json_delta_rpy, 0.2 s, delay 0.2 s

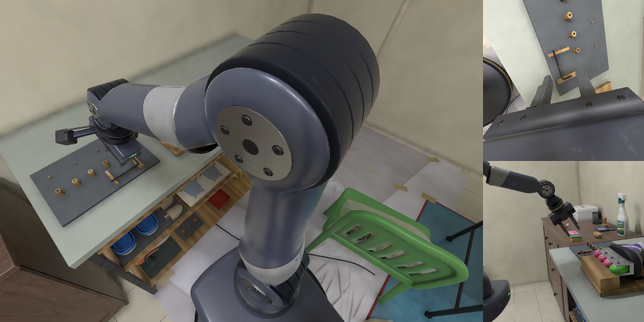R 471 201 133, 43 26 -86, 85 22 49, 42. Base. Camera -5 140 560, 52 -36 -77, -55 -83 1

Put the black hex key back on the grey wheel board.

{"arm": {"position": {"x": -0.8, "y": -1.0, "z": 8.8}, "grip": 0.55}}
